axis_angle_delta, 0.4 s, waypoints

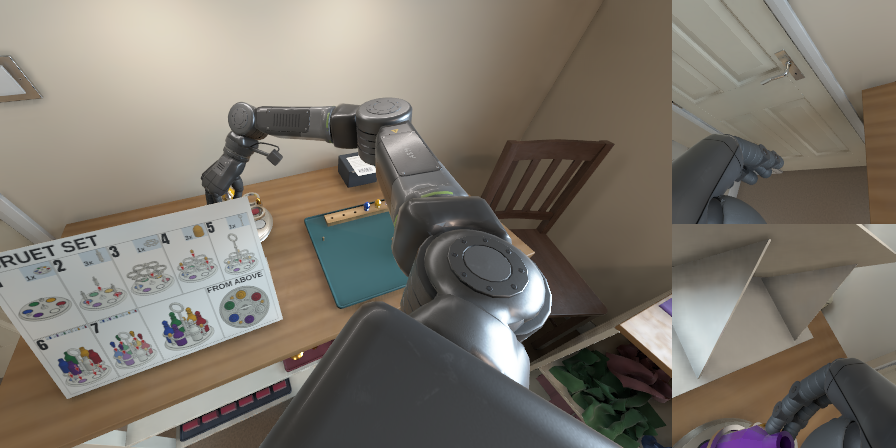R 549 -301 141, 15 0 -99, 7 100 1, 13, tips 15 31 124, 23 58 125, 7 60 126, -10 43 56, -22 42 51. L 567 210 458, 0 0 -100, -100 0 0, 96, tips 15 12 123, 21 -106 124, 4 -106 125, -13 -107 122, -28 -104 102. Base. Head -54 46. Camera 54 -66 603, 39 -56 -73, -81 -59 2

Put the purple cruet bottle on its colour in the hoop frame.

right position: -0.1 0.0 -2.9; gripper: 0.0; thumb: 0.1 1.2 -0.4; index: -0.1 -0.5 -0.2; middle: -0.1 -0.8 -0.3; ring: 0.0 0.0 0.0; little: 0.1 -0.1 0.1
left position: 0.0 0.0 0.0; rotation: -0.06 -0.98 0.19 0.2
base: 0.0 -0.1 0.0
head: 0.2 0.0
